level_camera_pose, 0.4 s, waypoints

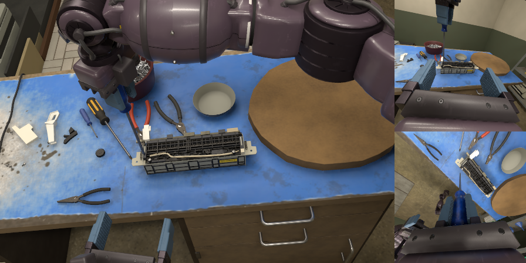R -197 507 462, 0 100 -1, 52 0 85, 23. L -162 567 239, 16 1 99, 99 0 -16, 94. Camera 801, -9 80 59, 99 11 0
R451627366500600499552500585023 L459642310516501599599500484094

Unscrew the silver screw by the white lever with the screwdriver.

R450631366500600500563500577000
